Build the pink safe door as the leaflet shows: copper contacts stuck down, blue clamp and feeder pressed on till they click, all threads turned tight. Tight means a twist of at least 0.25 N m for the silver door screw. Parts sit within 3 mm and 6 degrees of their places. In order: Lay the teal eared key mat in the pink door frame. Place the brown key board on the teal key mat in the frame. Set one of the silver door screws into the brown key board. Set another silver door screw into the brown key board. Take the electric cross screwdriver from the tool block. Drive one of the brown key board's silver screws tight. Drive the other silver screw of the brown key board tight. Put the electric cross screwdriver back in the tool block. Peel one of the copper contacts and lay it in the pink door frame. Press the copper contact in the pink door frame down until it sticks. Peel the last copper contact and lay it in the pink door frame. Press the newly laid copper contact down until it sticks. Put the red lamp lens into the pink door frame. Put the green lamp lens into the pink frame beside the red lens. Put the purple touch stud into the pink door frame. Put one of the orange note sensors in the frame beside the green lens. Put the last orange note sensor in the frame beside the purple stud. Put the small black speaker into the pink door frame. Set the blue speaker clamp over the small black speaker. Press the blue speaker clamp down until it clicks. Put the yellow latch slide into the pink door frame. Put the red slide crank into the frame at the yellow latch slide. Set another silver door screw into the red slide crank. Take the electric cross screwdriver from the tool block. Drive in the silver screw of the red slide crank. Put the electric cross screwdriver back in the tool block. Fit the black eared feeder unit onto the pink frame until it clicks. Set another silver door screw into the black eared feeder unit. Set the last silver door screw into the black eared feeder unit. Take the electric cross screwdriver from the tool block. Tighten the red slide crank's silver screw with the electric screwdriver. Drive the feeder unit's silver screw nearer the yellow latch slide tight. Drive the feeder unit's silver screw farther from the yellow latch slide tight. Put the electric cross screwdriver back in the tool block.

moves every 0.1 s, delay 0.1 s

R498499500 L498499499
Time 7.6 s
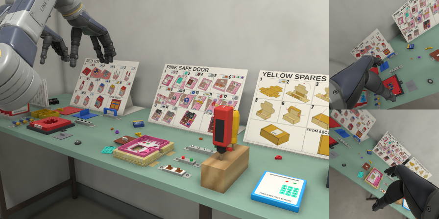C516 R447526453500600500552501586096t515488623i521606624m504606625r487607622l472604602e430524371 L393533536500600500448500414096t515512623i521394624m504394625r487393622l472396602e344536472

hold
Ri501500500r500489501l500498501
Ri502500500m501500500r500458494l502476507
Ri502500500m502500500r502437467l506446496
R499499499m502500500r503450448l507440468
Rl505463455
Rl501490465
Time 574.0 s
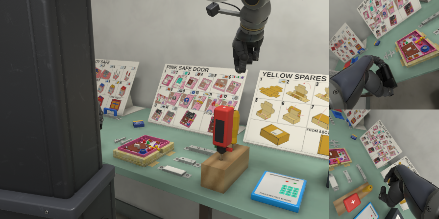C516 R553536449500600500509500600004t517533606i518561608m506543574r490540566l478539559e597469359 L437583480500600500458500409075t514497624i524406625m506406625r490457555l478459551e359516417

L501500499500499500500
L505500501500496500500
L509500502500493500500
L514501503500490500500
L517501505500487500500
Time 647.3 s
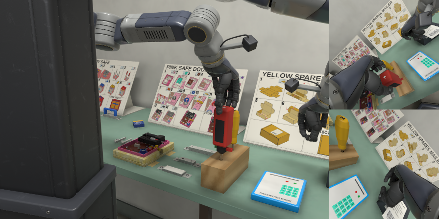C516 R598580433500600500509500600005t517532606i518562608m506543574r490540566l479539559e586504334 L541557433500600500440500420063t515492625i521412626m504414625r488414622l473413610e459508455

L499524499t500491500i500507500m500504500e498510496
L499524499t500505500i500500499m500499500l500497499e498510496
L498517499i500499500m500499500
L498509499
L499504499t500502500
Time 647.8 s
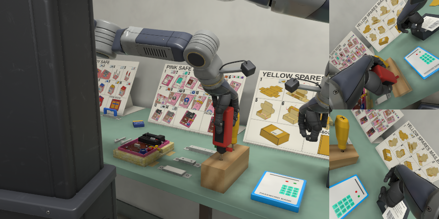C516 R598580433500600500509500600005t517532606i518562608m506543574r490540566l479539559e586504334 L541569433500600500440500420060t515491624i521415625m504415625r488414622l473412610e458512453

L499501499l499498499
hold
hold
Lt500495500i500504500m500505500r500505500l500501499
Ll500500499
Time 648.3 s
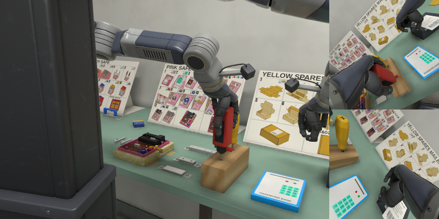C516 R598580433500600500509500600005t517532606i518562608m506543574r490540566l479539559e586504334 L541570433500600500440500420060t515491624i521416626m504416625r488415622l473415610e458512453

Lt500495500i500504500m500505500r500505500
Lt500496500i500504500m500505500r500505500l499497498
Lt500496500i500505500m500505500r499505500l499497498
Lt500496500i500505500m500505500r499505500l499495498
Lt500496500i500506500m500505500r500505500l499492498
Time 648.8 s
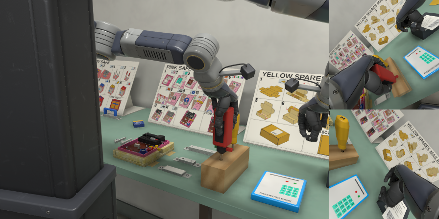C516 R598580433500600500509500600005t517532606i518562608m506543574r490540566l479539559e586504334 L541570433500600500440500420046t515484624i521422626m504424625r487423622l474417611e458512453

Lt500496500i500506500m500505500r500506500
Lt500496500i500506500m500501500r500506500
Lt499500500i500502500m500501500r500506500
Lt501484497i500509498m500505499r500503499l500501500
Lt503467490i499517495m500510497r501505498
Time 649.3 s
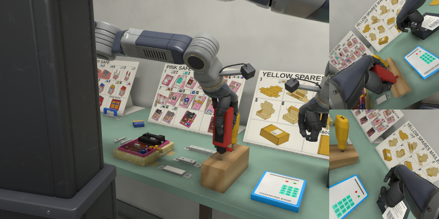C516 R598580433500600500509500600005t517532606i518562608m506543574r490540566l479539559e586504334 L542569433500600500440500420037t515480624i521428626m504428626r487429622l472411609e458512453

Lt504456482i499524492m500512495r501507498l500502501
Lt504458483r501506498l500503501
Lt504457483i500526492m501514496
Ll500501500
Lt503458482
